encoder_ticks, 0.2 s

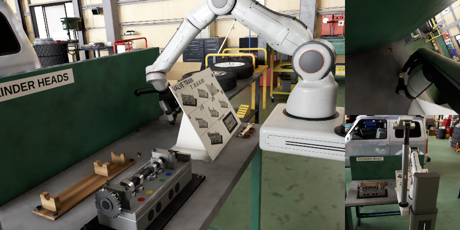R joints 2 49 87 -66 63 79, 666 -154 10, -26 -5 -96, 35 -93 -4, 11, tips 24 43 155, 25 90 157, 9 62 105, -14 57 94, -30 55 84. Torso joints 570. Base. Camera -13 1051 476, 47 -83 -29, -88 -48 -6
2073,2605,3040,1299,2760,2941,11,24,43,155,25,90,157,9,62,105,-14,57,94,-30,55,84,570,0,0,2048

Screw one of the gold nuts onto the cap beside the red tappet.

2073,2617,3039,1296,2751,2955,12,24,43,155,24,90,157,9,62,105,-14,57,94,-30,55,84,570,0,0,2048
